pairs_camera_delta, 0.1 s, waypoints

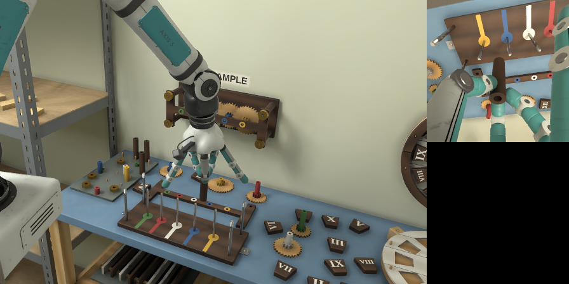R -22 83 964, 2 85 53, -6 -53 85, 13, tips 0 -15 146, 97 -32 142, 9 12 146, -8 12 146, -97 -32 142. Base. Camera 688, 6 -90 -43

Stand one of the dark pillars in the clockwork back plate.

position x=+62 y=+26 z=-61 rotation rx=-1.3 ry=+2.3 rz=+0.9 grip=-13 thumb thumb_x=+0 thumb_y=+16 thumb_z=-9 index index_x=+3 index_y=-1 index_z=-2 middle middle_x=-6 middle_y=-14 middle_z=-9 ring ring_x=+6 ring_y=-11 ring_z=-7 little little_x=-3 little_y=-1 little_z=-2 | base forward=+0 left=+0 turn_left=+0.0
